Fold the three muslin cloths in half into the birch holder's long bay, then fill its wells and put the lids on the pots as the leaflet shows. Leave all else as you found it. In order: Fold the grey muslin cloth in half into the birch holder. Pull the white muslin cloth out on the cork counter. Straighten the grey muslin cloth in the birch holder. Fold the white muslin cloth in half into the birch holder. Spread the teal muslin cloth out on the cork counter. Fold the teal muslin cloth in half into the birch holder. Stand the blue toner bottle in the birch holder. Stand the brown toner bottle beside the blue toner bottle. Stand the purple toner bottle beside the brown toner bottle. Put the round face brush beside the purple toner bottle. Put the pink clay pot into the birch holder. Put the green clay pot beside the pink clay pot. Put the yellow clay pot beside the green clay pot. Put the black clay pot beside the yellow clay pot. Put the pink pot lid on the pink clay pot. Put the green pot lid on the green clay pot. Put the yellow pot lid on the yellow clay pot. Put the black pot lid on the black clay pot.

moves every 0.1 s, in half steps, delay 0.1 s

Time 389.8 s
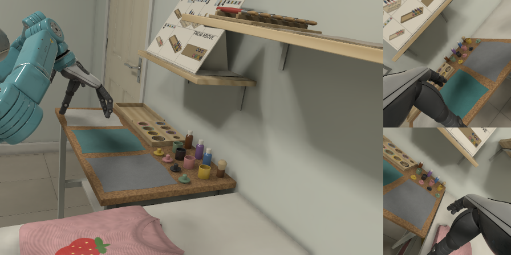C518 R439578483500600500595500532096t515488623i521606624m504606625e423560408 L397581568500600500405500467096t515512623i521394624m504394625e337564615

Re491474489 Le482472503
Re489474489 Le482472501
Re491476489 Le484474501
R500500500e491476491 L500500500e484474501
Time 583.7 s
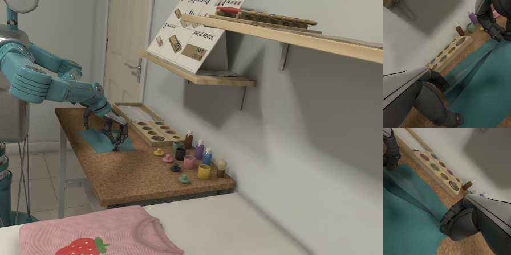C518 R445633570500600500587501549000t515543622i521555625m504556624e397567492 L417635609509599506413511452065t515494624i522414625m504413625e368591664

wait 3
L500500500
L500502500
L500504500
hold
L500506500
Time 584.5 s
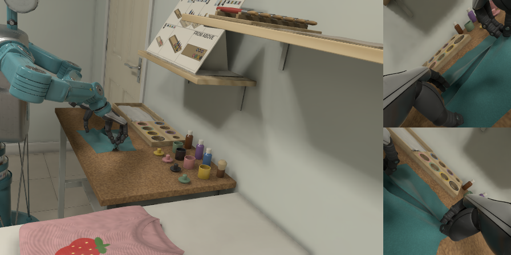C518 R445633570500600500587501549000t515543622i521555625m504556624e397567492 L417637609509599505413510452065t515494624i522414625m504413625e367592664

hold
L500504500
hold
hold
Lt501500500
Lt501500501
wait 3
L498504500t502500500
L494504498
L492504497
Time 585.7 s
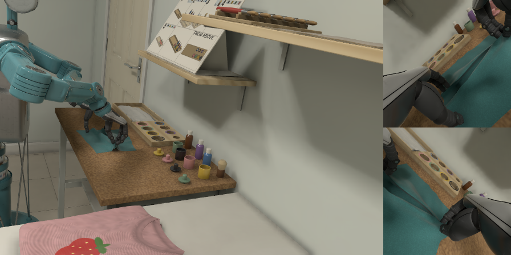C518 R445633570500600500587501549000t515543622i521555625m504556624e397567492 L417637609509599505413510452064t515493625i522414625m504413625e367593664

L490504495
L489506493
L489506493t501505499
L489504493
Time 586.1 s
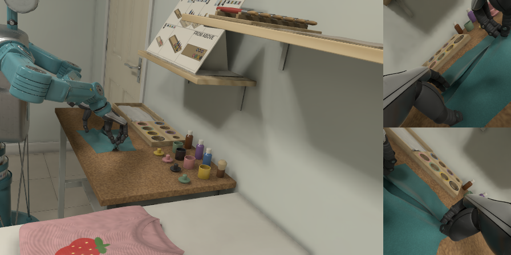C518 R445633570500600500587501549000t515543622i521555625m504556624e397567492 L416637609509599505413511452059t516488625i522414625m504413625e367593664

L489504493t500509499
L489506493t500509500
L489506493
L487504493t500509500
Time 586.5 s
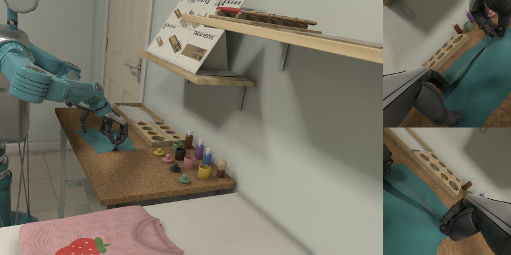C518 R445633570500600500587501549000t515543622i521555625m504556624e397567492 L414638608510599505413511452061t516490624i522414625m504413625e367593663

L487506493t499511500
L489506493
L487506493t499510500
L487506493t499511499
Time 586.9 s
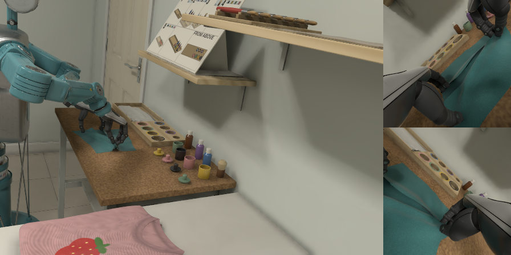C518 R445633570500600500587501549000t515543622i521555625m504556624e397567492 L413637607509599505413511452063t516491624i522414625m504413625e367594663

L487506493
L487506493t499510499
L487506493
L489506493t499509500
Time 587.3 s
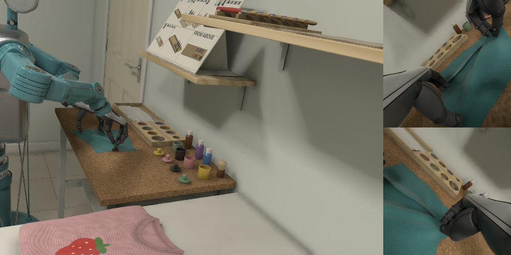C518 R445633570500600500587501549000t515543622i521555625m504556624e397567492 L411637606509599505413510452065t515494624i522414625m504413625e367594662

hold
hold
L498498498i500502500m500501500
L498496498t500499499m500502500
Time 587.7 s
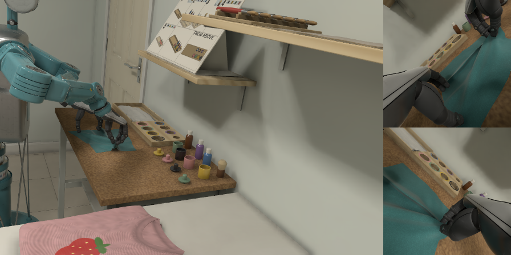C518 R445633570500600500587501549000t515543622i521555625m504556624e397567492 L410637605509599505413510452066t515494625i522414625m504413625e367595662

L500488500t500497500
L502482502
L512482505500500502500t500498500i500502500
L521486508498500504500t500494500i500504500m500502500
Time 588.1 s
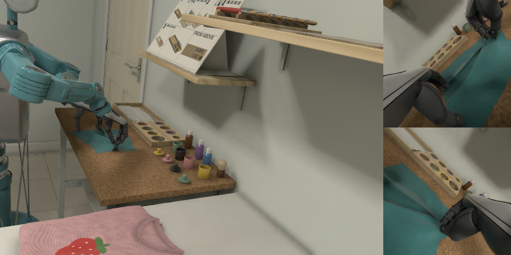C518 R445633570500600500587501549000t515543622i521555625m504556624e397567492 L410635605509599505413510452065t515495624i521415625m504415625e367594662

L527492512498500504500t500499500i499500500m500501500
L529500514496500506500t500497500i500501500m500501500
L529508512496500506500t500499500i500498500m500499500
L527512510496500506500
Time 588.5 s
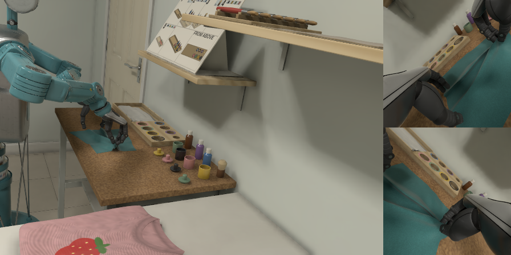C518 R445633570500600500587501549000t515543622i521555625m504556624e397567492 L415633608506600503413507452060t515492624i521417625m504416625e367592663

L517518507
L506520502498500502500
L500518500
L500512500
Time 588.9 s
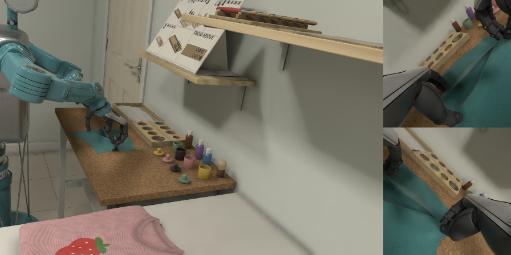C518 R445633570500600500587501549000t515543622i521555625m504556624e397567492 L418637609502600502413503452060t515491624i521416625m504415625e367593664

hold
hold
L500502500
L500504500
hold
L500506500
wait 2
